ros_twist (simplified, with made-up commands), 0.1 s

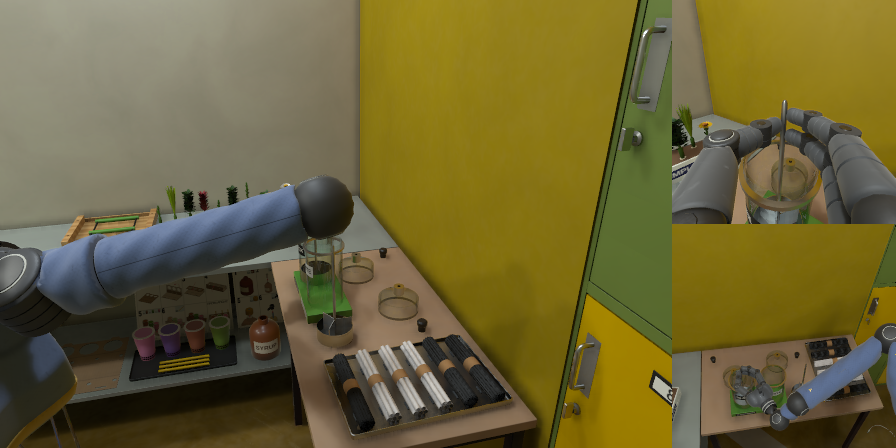R 852 -440 1043, 90 -44 -2, -44 -90 0, 3, tips 0 -14 176, 15 12 178, -15 12 178. Base. Camera -431 -1077 1603, 84 36 -39, 39 -92 -2

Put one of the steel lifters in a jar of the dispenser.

twist: {linear: {x: 0.000, y: 0.000, z: 0.000}, angular: {x: 0.00, y: 0.00, z: 0.00}}
gripper: {position: 0.000}
thumb: {thumb_x: 0.000, thumb_y: 0.000, thumb_z: 0.000}
index: {index_x: 0.000, index_y: 0.000, index_z: 0.000}
middle: {middle_x: 0.000, middle_y: 0.000, middle_z: 0.000}
cmd_vel: {linear: {x: 0.000, y: 0.000}, angular: {z: 0.00}}
